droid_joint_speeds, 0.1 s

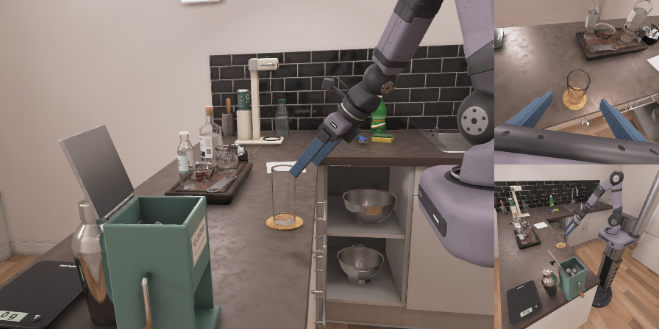R joints 52 6 142 -81 -18 -122, 376 -267 171, 58 -24 -78, -40 -92 -1, 110. Torso joints 923. Camera 331 728 445, 19 -95 -26, -98 -18 -4

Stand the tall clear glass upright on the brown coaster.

[-0.04, -0.18, -0.11, -0.21, -0.05, 0.31, 0.14, 0.000]
